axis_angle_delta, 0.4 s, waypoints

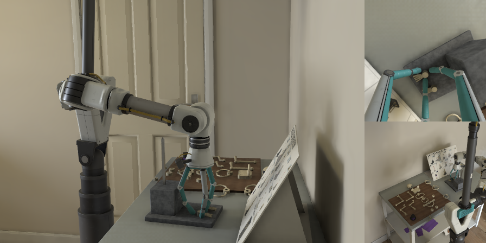R 614 -470 28, -3 4 -100, -49 87 5, 26, tips 0 -20 199, 17 10 199, -17 10 199. Camera 897 -1583 485, -28 95 -16, 96 28 -3

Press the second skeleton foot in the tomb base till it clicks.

position: 0.0 0.0 1.0; gripper: 2.7; thumb: 0.0 -0.1 0.0; index: 0.0 0.0 0.0; middle: -0.1 0.0 0.0
